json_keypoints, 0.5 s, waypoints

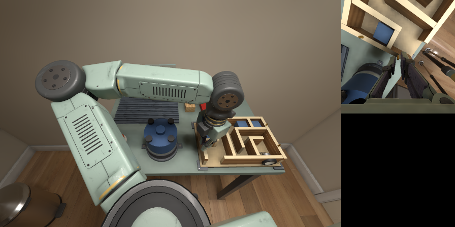R 439 -200 99, 0 0 -100, -96 -28 0, 12. Base. Head -14 49. Camera 232 -19 542, 64 -16 -75, -24 -97 0
{"arm": {"points": [439.1, -199.5, 218.7, 454.5, -195.4, 98.7, 423.8, -204.3, 98.7]}, "base": [0.0, 0.0, 0.000], "head": [-0.240, 0.850]}

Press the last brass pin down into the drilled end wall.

{"arm": {"points": [434.6, -205.9, 235.6, 450.1, -201.8, 115.6, 419.4, -210.7, 115.6]}, "base": [-0.2, 0.0, 0.000], "head": [-0.239, 0.850]}
